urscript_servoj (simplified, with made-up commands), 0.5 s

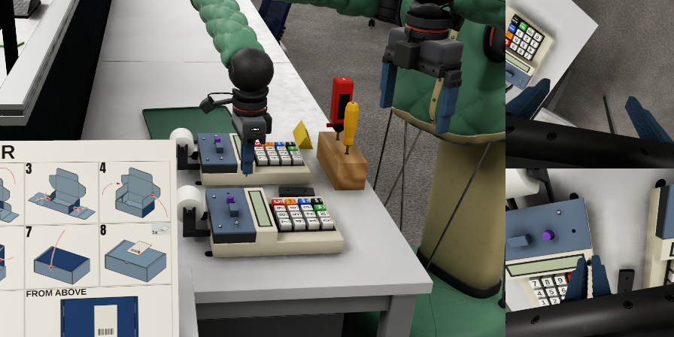R joints 100 18 -105 94 -81 77 94, 768 89 112, -1 0 -100, -35 -94 1, 8. L joints 110 67 -91 103 -79 105 -142, 716 466 354, 0 0 -100, 0 100 0, 110. Torso joints 520. Base. Camera 1479 1145 711, -51 -74 -43, -84 55 5
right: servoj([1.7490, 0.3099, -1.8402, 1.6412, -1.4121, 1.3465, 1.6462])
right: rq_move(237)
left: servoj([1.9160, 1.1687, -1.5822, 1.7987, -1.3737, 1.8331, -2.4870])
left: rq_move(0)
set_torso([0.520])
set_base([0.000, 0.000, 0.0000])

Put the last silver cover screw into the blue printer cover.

right: servoj([1.7214, 0.2791, -1.8410, 1.5282, -1.4203, 1.3464, 1.5697])
right: rq_move(255)
left: servoj([1.9166, 1.1693, -1.5818, 1.8004, -1.3732, 1.8334, -2.4859])
set_base([0.000, 0.000, 0.0001])
